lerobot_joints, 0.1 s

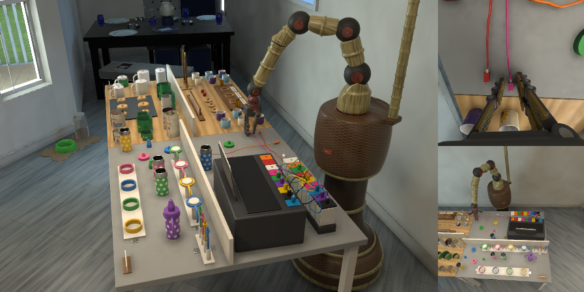R joints 55 18 55 81 -23 21 76, 312 -466 24, -6 -16 -98, 95 -32 0, 28. Torso joints 287. Base. Camera 1840 1162 1102, -55 -69 -47, -78 63 -1
{"j1.pos": 54.8, "j2.pos": 18.4, "j3.pos": 54.9, "j4.pos": 81.4, "j5.pos": -23.3, "j6.pos": 20.7, "j7.pos": 75.6, "grip.pos": 21, "t1.pos": 287.5, "forward.pos": 0.0, "left.pos": 0.0, "turn_left.pos": 0.0}

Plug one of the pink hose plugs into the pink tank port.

{"j1.pos": 54.8, "j2.pos": 18.5, "j3.pos": 55.0, "j4.pos": 81.3, "j5.pos": -23.4, "j6.pos": 20.7, "j7.pos": 75.7, "grip.pos": 0, "t1.pos": 287.5, "forward.pos": 0.1, "left.pos": 0.1, "turn_left.pos": 0.0}
